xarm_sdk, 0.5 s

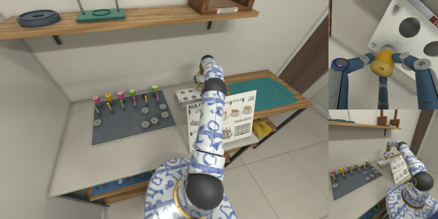R 714 -311 116, 30 -15 -94, -6 98 -17, 39, tips 0 -28 146, 23 13 146, -24 14 146. Base. Head -14 50. Camera 15 133 764, 62 -15 -77, -23 -97 0
arm.set_servo_cartesian([714.0, -310.8, 116.0, -169.5, 16.6, -173.6])
arm.set_gripper_position(233)
arm.move_thumb(0.0, -27.8, 145.9)
arm.move_index(23.1, 13.4, 146.1)
arm.move_middle(-24.3, 13.8, 146.1)
base.move(0.0, 0.0, 0.0)
head.move(-13.6, 50.3)

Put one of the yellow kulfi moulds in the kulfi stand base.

arm.set_servo_cartesian([714.2, -310.5, 98.0, -169.6, 16.6, -183.0])
arm.set_gripper_position(145)
arm.move_thumb(0.0, -16.0, 141.6)
arm.move_index(8.5, 4.9, 139.7)
arm.move_middle(-9.7, 3.4, 139.9)
base.move(0.1, 0.0, 0.0)
